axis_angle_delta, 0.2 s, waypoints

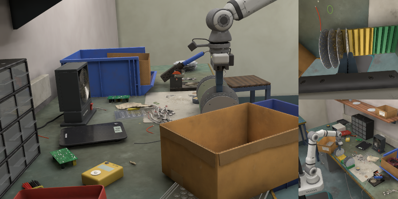R 464 243 907, 0 -1 -100, 30 -96 1, 1. Camera 250 1390 1201, 36 -89 -27, -93 -36 -5

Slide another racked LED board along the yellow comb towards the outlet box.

position: 0.3 -1.0 2.6; rotation: -0.85 -0.34 0.40 0.1; gripper: 0.0
